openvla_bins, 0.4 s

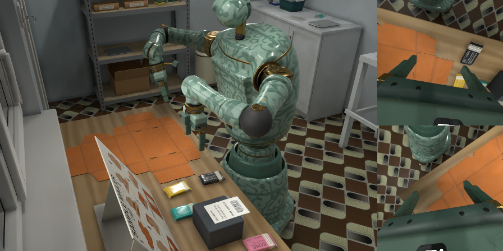R -100 -136 1632, 27 91 33, 2 34 -94, 110. L 22 51 1321, 1 86 51, 39 46 -79, 110. Base. Camera 827, -1 -86 -51

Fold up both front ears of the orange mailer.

104 126 133 141 63 138 255 128 128 128 128 128 128 255 128 128 128
